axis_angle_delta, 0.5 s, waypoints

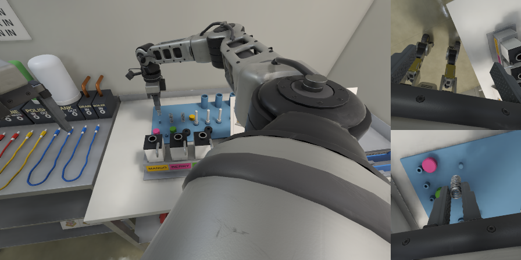R 493 -477 120, -1 2 -100, 61 -79 -3, 17. L 396 -78 335, 0 0 -100, 0 -100 0, 110. Base. Head -61 46. Camera 80 -70 541, 34 -61 -72, -87 -49 0

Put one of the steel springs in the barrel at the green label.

right position: -12.2 3.8 7.5; rotation: 0.78 0.62 -0.03 8.0; gripper: 1.0
